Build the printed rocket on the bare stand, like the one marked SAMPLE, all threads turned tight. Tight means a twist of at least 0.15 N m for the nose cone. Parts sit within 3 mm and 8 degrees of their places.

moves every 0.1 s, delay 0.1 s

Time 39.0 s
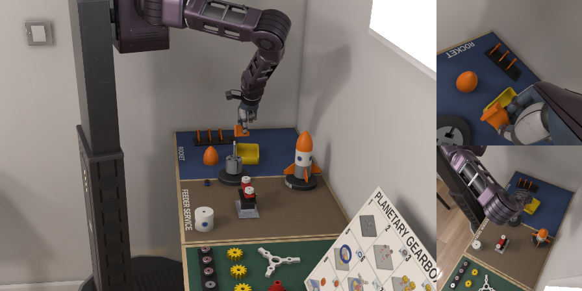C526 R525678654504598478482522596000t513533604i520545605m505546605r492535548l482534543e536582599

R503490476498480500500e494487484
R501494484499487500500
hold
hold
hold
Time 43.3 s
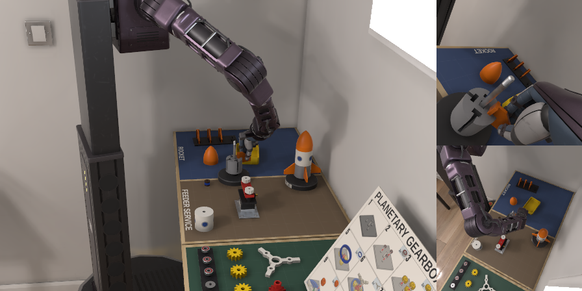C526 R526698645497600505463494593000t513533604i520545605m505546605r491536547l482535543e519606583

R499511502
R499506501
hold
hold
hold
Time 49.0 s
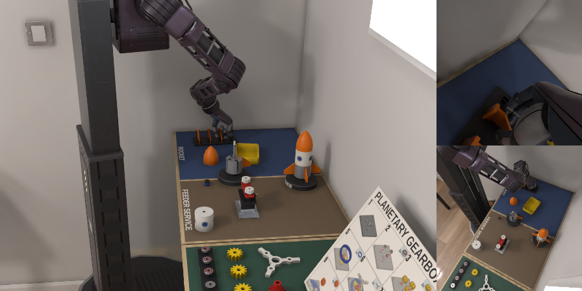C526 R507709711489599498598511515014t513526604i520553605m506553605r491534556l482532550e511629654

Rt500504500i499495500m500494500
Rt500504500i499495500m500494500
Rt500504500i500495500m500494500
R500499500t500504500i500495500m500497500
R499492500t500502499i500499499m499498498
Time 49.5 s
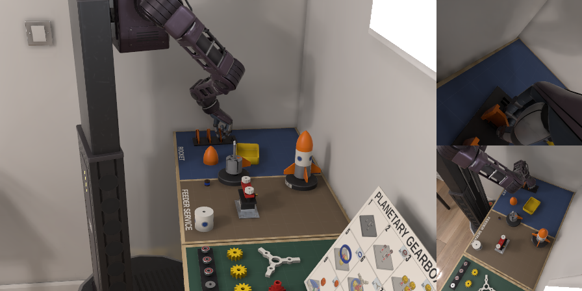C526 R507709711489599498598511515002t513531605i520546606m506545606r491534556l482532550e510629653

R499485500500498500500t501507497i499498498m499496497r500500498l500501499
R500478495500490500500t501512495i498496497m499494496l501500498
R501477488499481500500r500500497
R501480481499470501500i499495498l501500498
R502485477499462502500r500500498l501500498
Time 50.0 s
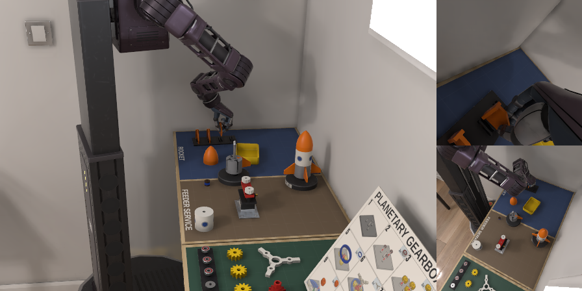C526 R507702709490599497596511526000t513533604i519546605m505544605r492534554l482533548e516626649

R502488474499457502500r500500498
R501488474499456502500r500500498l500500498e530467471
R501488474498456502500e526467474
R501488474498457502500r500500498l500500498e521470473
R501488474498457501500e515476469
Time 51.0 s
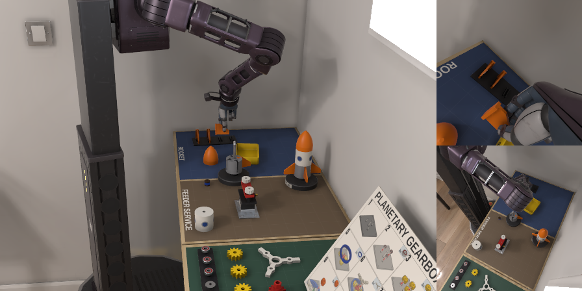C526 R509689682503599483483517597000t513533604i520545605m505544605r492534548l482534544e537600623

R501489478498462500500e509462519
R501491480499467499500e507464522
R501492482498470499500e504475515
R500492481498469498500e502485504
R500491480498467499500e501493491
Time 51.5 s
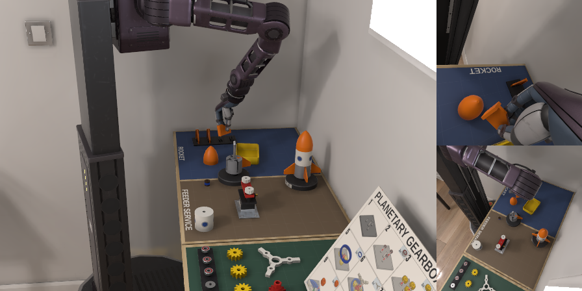C526 R510684673513598486436520575000t513533604i520545605m505544605r492534548l482534544e540584629

R500490477499463499500e500499480
R499489475499460499500e498507469
R499488473499457499500e496512464
R500488473499456498500e494515466
R501488474499457498500e493514470
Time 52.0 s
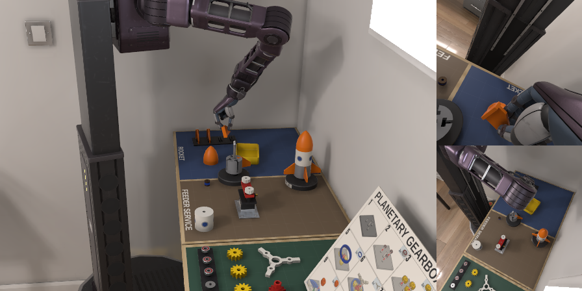C526 R511680662522598495406522524000t513533604i520545605m505544605r492534548l482534544e540584618

R501489475500459498500e493511474
R501491479500466498500e494507480
R501493484500474498500e496503485
R501495491499484499500e498501492
Re499502496
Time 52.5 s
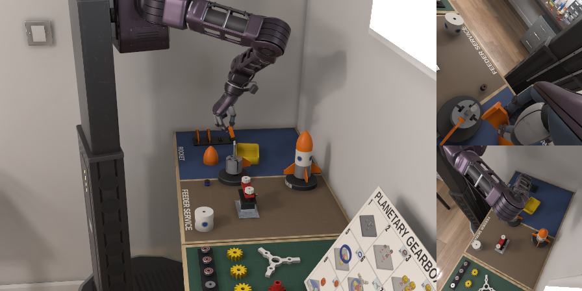C526 R512675651523597509409525466000t513533604i520545605m505544605r492534548l482534544e537589607

R499500500t500510497i499494498m500495498r500501499l500501499
R499500501500500500500
hold
hold
R499506501499500502500t500510496i498495498r499501500
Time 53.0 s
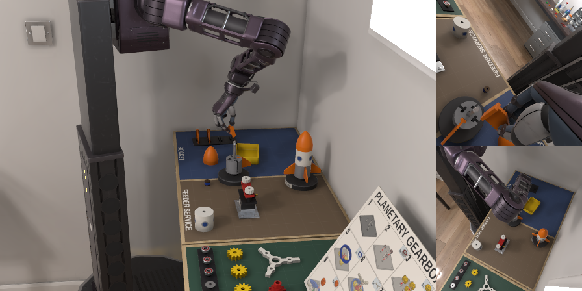C526 R512674650523597510412525460000t513532604i520545605m506545605r492535547l482535543e537589606

R499513501498499504500
R499522501496498507500
R499526502495498509500
R499528501496499507500
R499526501498499504500
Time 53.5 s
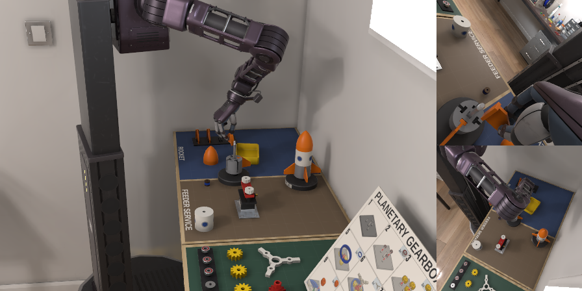C526 R511681650514599507411516457000t513533604i519545605m506545605r491536547l482535543e537595610

R499520500
R499514500500500501500
R499507501
hold
hold
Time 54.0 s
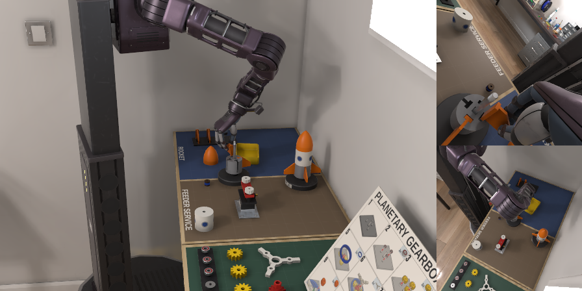C526 R511691650510599505411511457000t513533604i519545605m506545605r491536547l482535543e535601613

hold
R500501500499500500500
R500503500499499501500
R499504500499499501500
R499503500
R498502500
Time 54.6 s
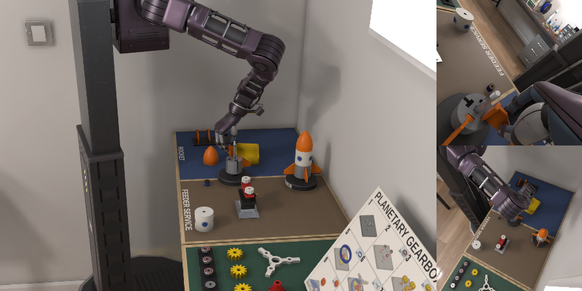C526 R511692650509600504411510456000t513533604i519545605m506545605r491536547l482535543e535602614

R498501500
R497501500
R497501500499500501500
R499501500498500503500
R502501502497500507500e500502509
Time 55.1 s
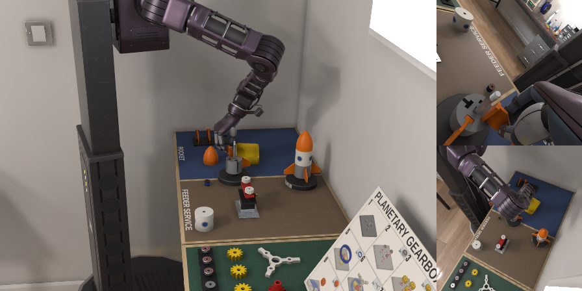C526 R511692650508600503411509456000t512533604i519545605m506545606r491536547l482535543e535602614

R504502502496500509500t501510497i499496499m499493497
R504502503496500509500
R502502502497500506500
hold
hold
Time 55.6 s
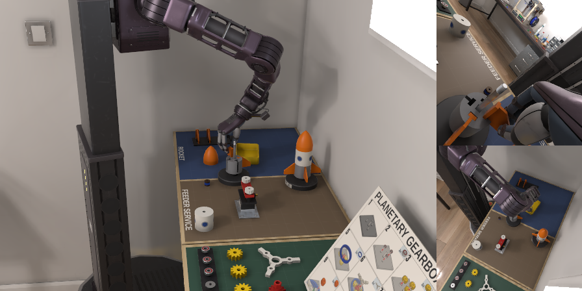C526 R512693650496600498411495456000t513533604i519545605m506544606r491536547l482535543e534604618

hold
R499505501499500501500
R500510501498500503500
R500515501497499504500
R500515501498499503500
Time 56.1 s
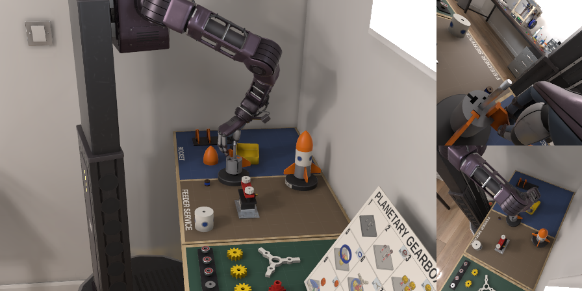C526 R512696650493600496411492456000t513533604i519545605m506544606r491536547l482535543e533606619

R499514501498498502500
R498510500
R498506500
hold
hold
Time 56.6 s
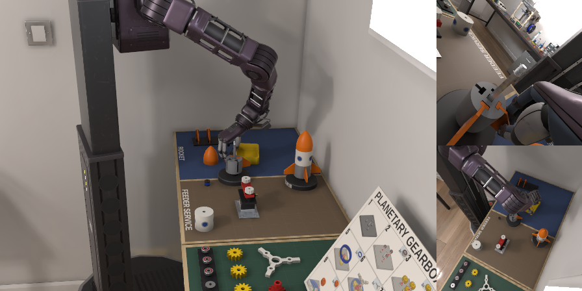C526 R512701650491599494412489454000t513533604i519545605m506544606r491536547l482535543e531611623

hold
R500500501500499500500t501505498i500498499m499497498
Rt500501500i500501500m500499500
Rt500498500i500502500m500502500
Rt500496500i500504500m500504500
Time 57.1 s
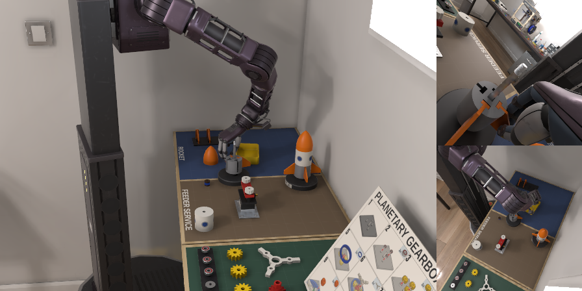C526 R512701650491599494412489453001t513532604i519546605m506545606r491536547l482535543e531611623

R499500500t500493500i500507500m500509499r500500501l500500501
Ri500505500r500499504l500499504
Rt500497500m500505500r500499503l500499503
Rm499501500r500499505l501499505
Ri501500500r500499504l501499503
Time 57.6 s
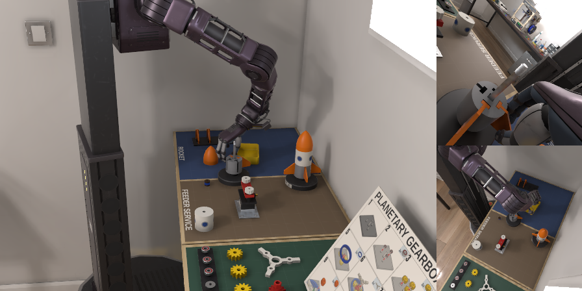C526 R512701650491599494412489453015t513525604i519552605m506554605r491535550l481534545e531611623

R499494501r500499504l501499503
R499486501l500499502
R498478506500507499500e508484492
R496474515499518498500r500500501l500500501e508483490
R493477523497530497500e506487489
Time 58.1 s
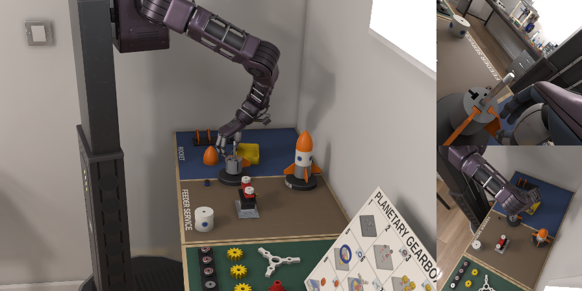C526 R511696651491599494410490458014t513526604i520552605m505553605r491534555l482532550e533608622

R492484529496538497500e502494489
R492492530495542497500
R492496529495544498500
R492498526494544498500
R493498525494544499500e499498488
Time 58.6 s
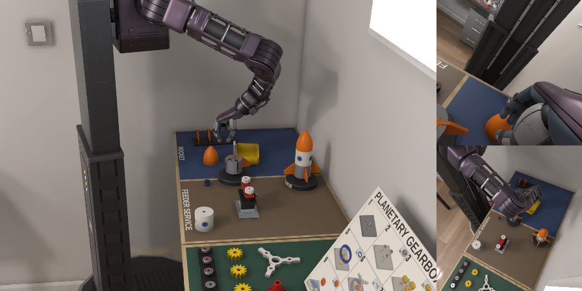C526 R508690664492599492403494522014t513526604i520552605m505553605r491534555l482533550e534605617

R494499524494544500500
R495500523495543501500
R495500522495542502500
R494500520496540502500
R495500519496538502500e504492504
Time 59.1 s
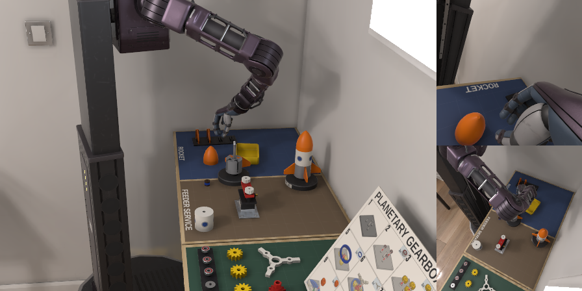C526 R506690675484598490441498581014t513526604i520552605m505553605r491534555l482533550e533605612

R495500518497535503500e501498501
R494499517497532504500e489517486
R493499517498532505500e475536473
R495500518497537504500e463548468
R496501519498541504500
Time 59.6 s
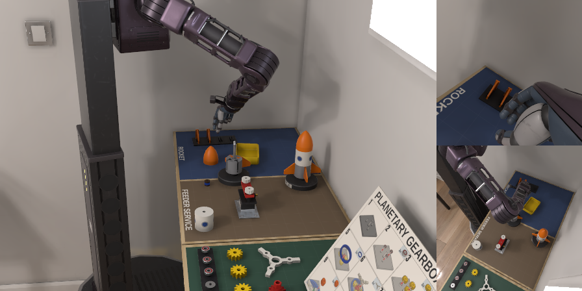C526 R503689683475597496487501599014t513526604i520552605m505553605r491534555l482533550e530609609

R496502521498544505500
R496503522499545505500
R495504524500545505500
R494506524501544505500
R492509526502544505500e443540519
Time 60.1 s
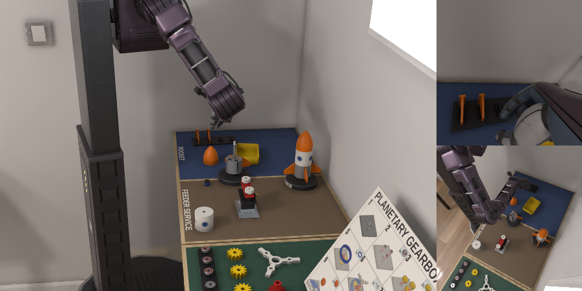C526 R501690694470594516559505581014t513526604i520552605m505553605r491534555l482533550e508632602

R491512526503543505500e442535526
R491514527503541504500
R492514524503535503500
R493512519502526502500
R495508513501517501500
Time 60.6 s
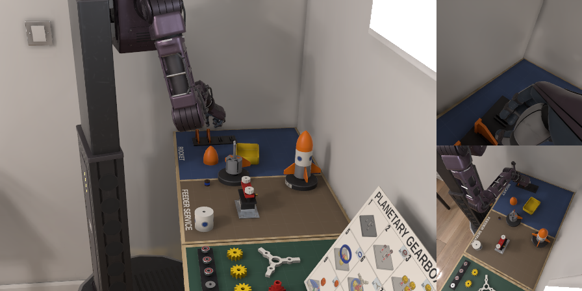C526 R498695707480591537595509530014t513526604i520552605m505553605r491534555l482533550e481648614

R497505507
R499502503500503500500
hold
hold
R498508501
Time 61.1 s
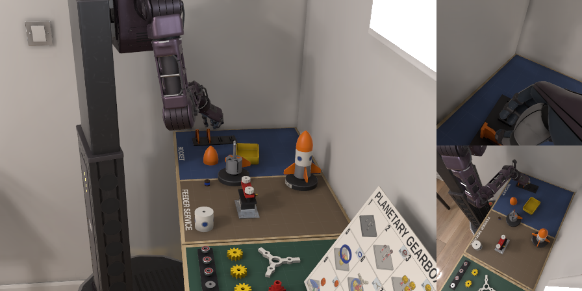C526 R497697709484590540598509519014t513526604i520552605m505553605r491534555l482533550e474650619

R497516502
R496522502
R498522501e499500504
R499519501e500500504
R500515501e500500503
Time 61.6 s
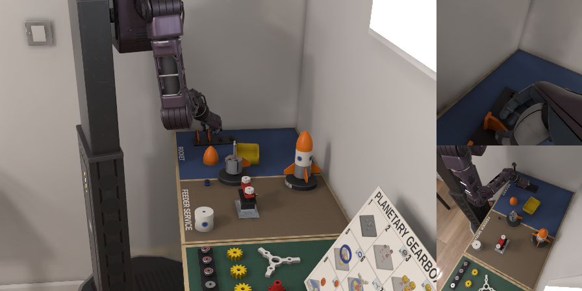C526 R496705709484590540598509519014t513526604i520552605m505553605r491534555l482533550e473650621

R499509501e499500502
hold
hold
hold
Rt500504500i500495500m500495500
hold
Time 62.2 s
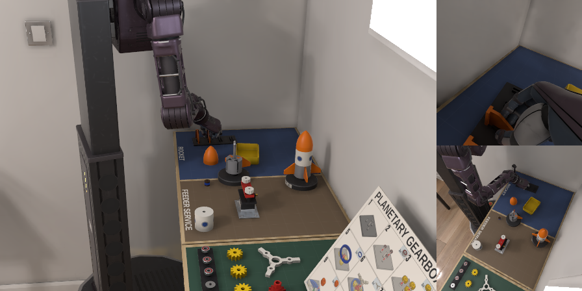C526 R496708709484590540598509519014t513526604i520552605m505553605r491534555l482533550e473650622

Ri500494500m500495500
Rt500504501i500494500m500495500
Ri500494500m500495500
R500499501t500504500m500495500
R500493501t500503499i499497499m500499499
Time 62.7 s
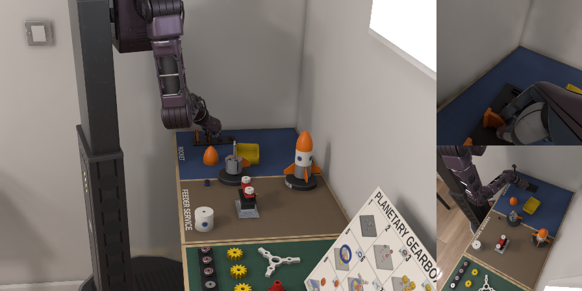C526 R496708709484590540598509519002t513530605i521545606m505546606r491534555l482533550e473650622

R501484499t501508497i498496498m500498498r500500499l501500499
R502475492500500501500t501513495i498495497m500496497r500500497l501500498
R504470483t502515494m500495497
R507467470500498501500l501500498e513493465
R510466460500497501500t503513495r500500498l501500498e517489455
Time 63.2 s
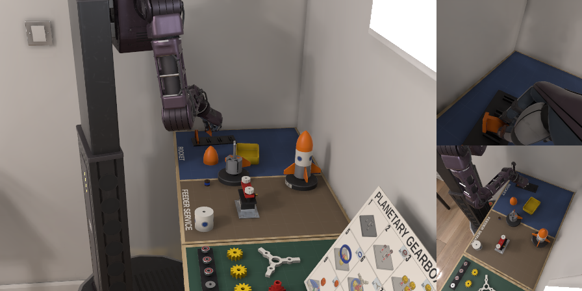C526 R497698705483590540598510519000t512531604i520542605m505545605r491534553l482533548e474650617

R512465453500497502500r500500498e520484450
R512465452500497502500e518479450
R511465452499497502500t503513496r500500498l500500498e519474450
R511465453499497502500
R512466453499497502500
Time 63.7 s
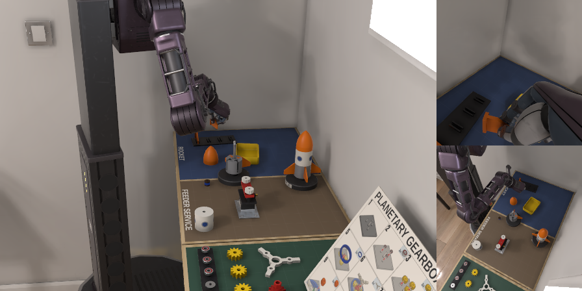C526 R502681683479590539596513524000t512531604i520542605m506545605r492533551l483533546e482642594

R513467452500496502500r500501498l500501498
R515470451500495502500
R516474450499495502500
R519479448498494503500
R521485447498492504500r500501499l500501499
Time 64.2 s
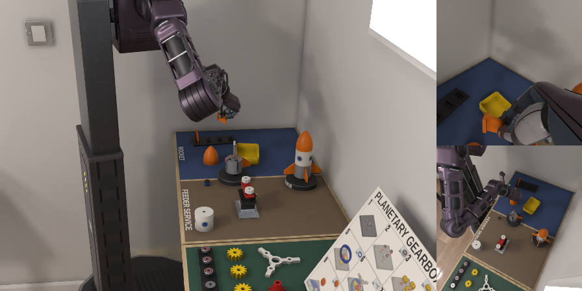C526 R509667658473589536594516531000t512531605i520542605m506545605r492534548l482534543e491620570

R525494447499491505500
R526503449499491504500
R523514457499493503500
R517522468499495502500
R509524483499497502500i499497499r500501499l500501500
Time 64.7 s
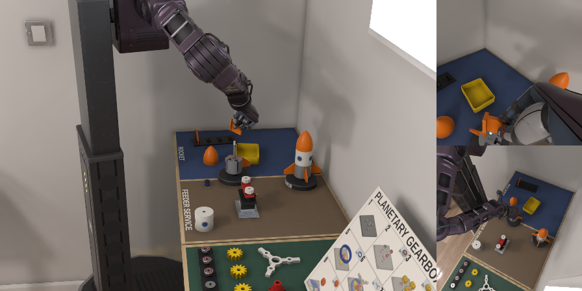C526 R519666636464588530588522542000t512531605i520542605m506545605r492535548l482535543e495589557

R504519493
R500511500
hold
Rt503514495i499496498
hold
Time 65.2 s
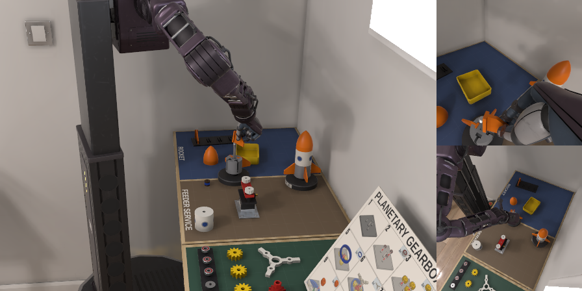C526 R521674631461588529587524544000t512532605i520542606m506545605r492536547l482535543e495592558

hold
R501509501501506499500
R501519500503511499500
R501530500504515499500
R500534500504514499500
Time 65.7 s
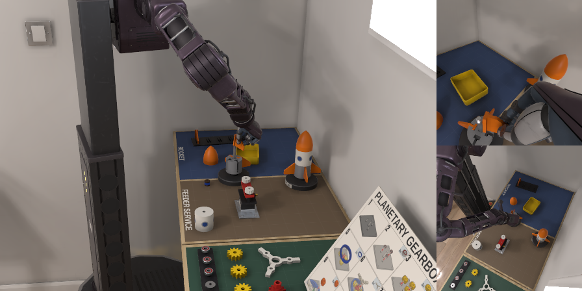C526 R522678631465587534590522537000t512532605i520542605m506545605r492536547l482535543e494594558

R500531500503510499500
R500523500
R500512501
hold
hold
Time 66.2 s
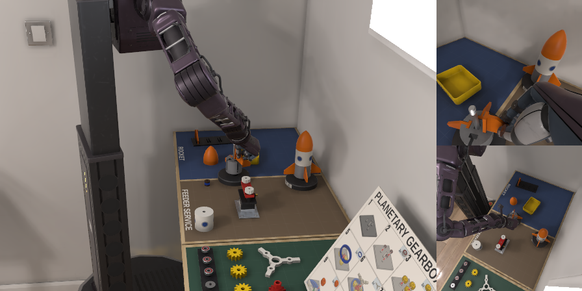C526 R522689631470586541594520527000t512532605i520542605m506545605r492536547l482536543e489605560

R500500501
hold
R500501501499500500500t504514495i500497499
R500502501498501500500
R500503501
R499503501499501500500
R500502501
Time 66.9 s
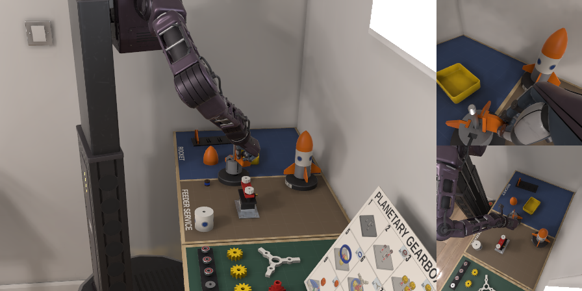C526 R522691631470587540594521526000t513532605i521542606m506545605r492536547l482536543e489606561

R501501502
R502501502
R502501502
R501501502501500498500e501500500
R498501501502500495500
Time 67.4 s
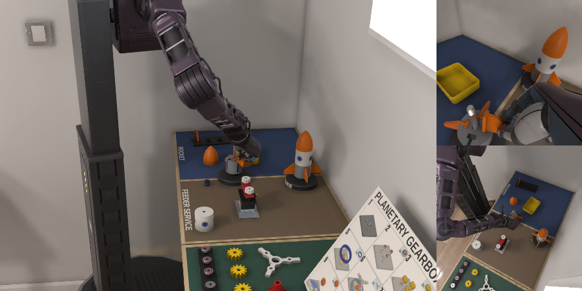C526 R522691631470587540594521526000t513532605i521543606m506545605r492536547l482536543e489607561

R496502500503500492500
R495502499504500491500
R496502499504500492500
R497501499
hold
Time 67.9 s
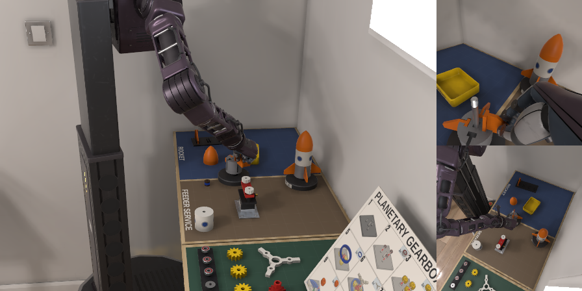C526 R521692631481587545596507527000t513532604i521543606m506545605r492536547l482536543e482610560

hold
hold
hold
R500506501500500498500
R499511501501499497500
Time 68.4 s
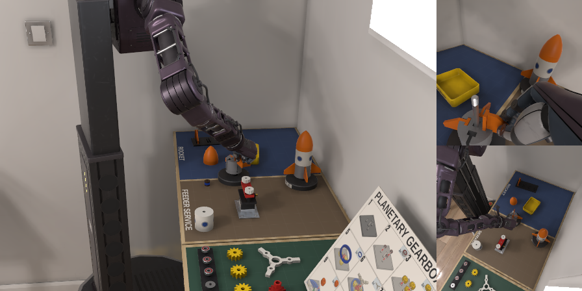C526 R521692631481587545596507526000t513532604i521543606m506545605r492536547l482536543e480611560

R499515501502499496500
R499515500502499496500
R499515500501498497500
R500512501
hold
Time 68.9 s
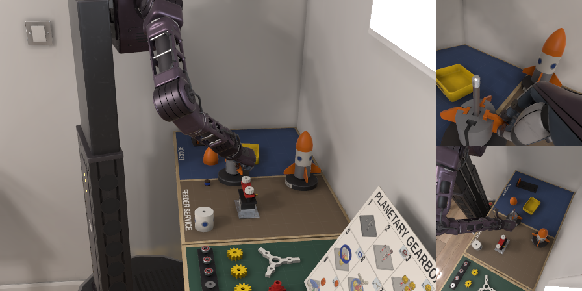C526 R521699631485587547596501529000t513532604i521543606m506545605r492536547l482536543e476617563

R500503501500500500500
hold
hold
hold
hold
Rt501507498i499498499m499498499
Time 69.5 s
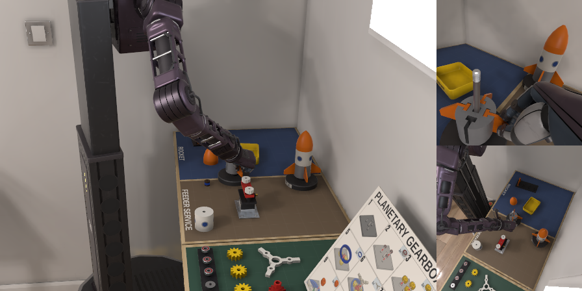C526 R521700631485587547596501529000t513532604i521543606m506545605r492536547l482536543e475618564

R500500501500499500500t501500500i500501500m500499500
Rt500498500i500502501m500502500
R500500501500500500500t500496500i501505501m501504500
Rt500493500i500512500m500508500r500500501l500500501
Ri499510499m500506500r500497503l501498503
